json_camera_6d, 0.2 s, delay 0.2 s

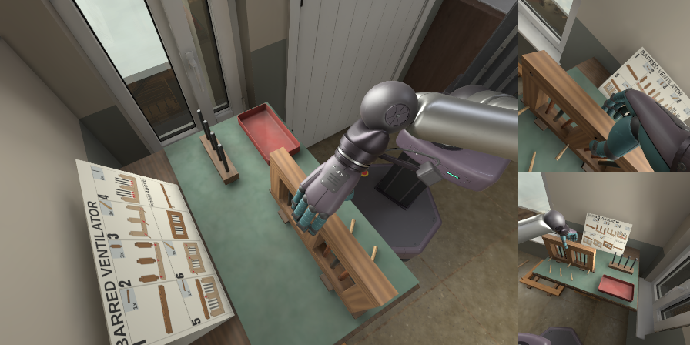R 131 89 513, 6 53 85, -74 59 -32, 54, tips 15 12 125, 21 82 125, 4 81 125, -13 82 122, -28 84 109. Base. Camera 707, -6 -52 -85
{"arm": {"position": [0.131, 0.089, 0.513], "rotation": [0.666, 0.611, -0.427, -0.743, 0.589, -0.316], "gripper": 0.054, "thumb": [0.015, 0.012, 0.125], "index": [0.021, 0.082, 0.125], "middle": [0.004, 0.081, 0.125], "ring": [-0.013, 0.082, 0.122], "little": [-0.028, 0.084, 0.109]}, "base": [0.000, 0.000, 0.000]}

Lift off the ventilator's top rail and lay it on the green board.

{"arm": {"position": [0.131, 0.089, 0.513], "rotation": [0.666, 0.610, -0.429, -0.744, 0.589, -0.316], "gripper": 0.040, "thumb": [0.015, 0.020, 0.125], "index": [0.021, 0.073, 0.125], "middle": [0.004, 0.073, 0.125], "ring": [-0.013, 0.073, 0.122], "little": [-0.028, 0.073, 0.109]}, "base": [0.000, 0.000, 0.000]}
